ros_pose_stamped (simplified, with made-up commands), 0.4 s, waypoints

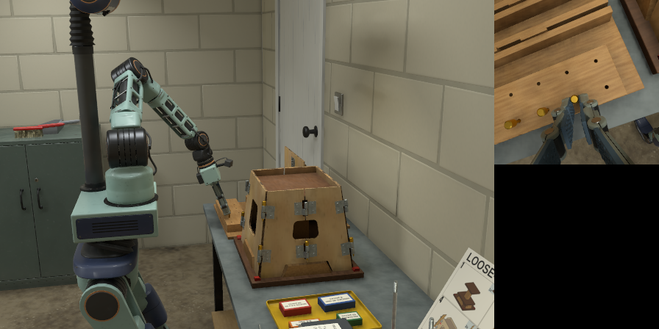R 347 432 77, 34 -3 -94, -9 -100 0, 11. Base. Camera 115 -1492 742, 16 96 -25, 99 -17 -2
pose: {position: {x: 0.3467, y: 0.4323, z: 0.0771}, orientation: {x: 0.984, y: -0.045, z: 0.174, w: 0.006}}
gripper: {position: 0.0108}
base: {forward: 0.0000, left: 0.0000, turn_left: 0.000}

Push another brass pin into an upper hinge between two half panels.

pose: {position: {x: 0.3458, y: 0.4246, z: 0.1189}, orientation: {x: 0.986, y: -0.033, z: 0.165, w: 0.008}}
gripper: {position: 0.0000}
base: {forward: 0.0000, left: 0.0002, turn_left: 0.000}
